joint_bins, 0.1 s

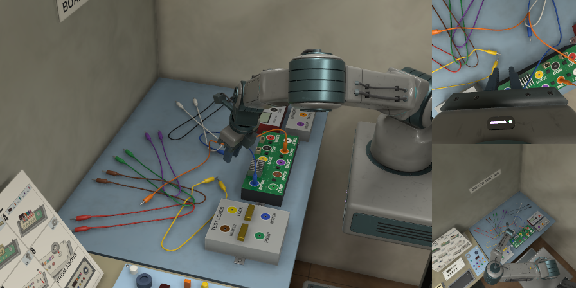R joints -59 63 -66 131 95 40 132, 480 -4 104, 23 -18 -96, -42 -91 7, 22. Torso joints 606. Base. Camera 215 1172 1008, 21 -78 -58, -96 -26 1

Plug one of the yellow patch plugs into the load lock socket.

121 133 131 129 141 119 136 51 129 128 128 128
